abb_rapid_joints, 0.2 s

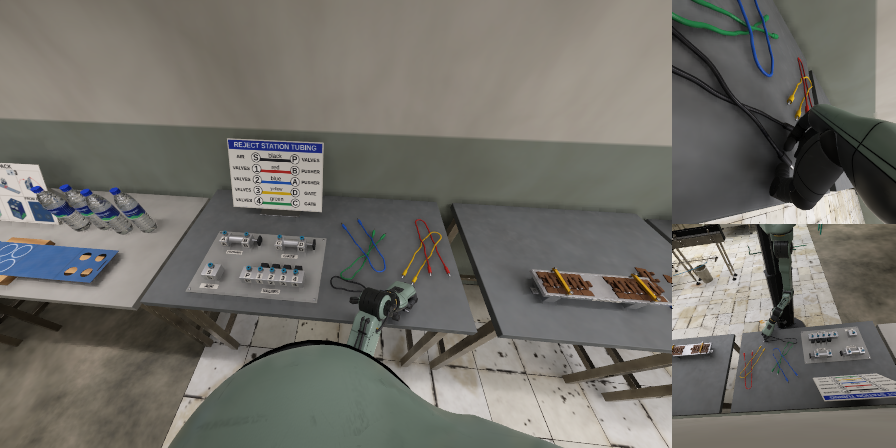R joints 38 -10 121 -26 -74 1, 348 -329 1, -28 -30 -91, 68 -74 3, 12, tips 22 34 128, 23 78 131, 8 52 89, -13 48 80. Torso joints 670. Base. Head -15 48. Camera 106 -20 799, 65 -17 -74, -26 -97 0
MoveAbsJ [37.7,-10.2,121.2,-26.1,-74.3,0.6], vmax, fine, tool0;
g_MoveTo 11.6;
Set_thumb [21.8,34.4,128.5];
Set_index [23.4,77.9,130.6];
Set_middle [8.3,52.3,89.1];
Set_ring [-13.1,48.3,79.5];
Set_torso [670.2];
Set_base [0.0,0.0,0.0];
Set_head [-14.8,47.9];

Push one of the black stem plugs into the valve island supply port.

MoveAbsJ [37.8,-10.3,121.2,-26.1,-74.0,0.6], vmax, fine, tool0;
g_MoveTo 12.0;
Set_thumb [21.9,34.0,128.6];
Set_index [23.4,78.3,130.8];
Set_middle [8.3,52.4,88.3];
Set_ring [-13.1,48.3,79.6];
Set_base [0.2,0.0,0.0];
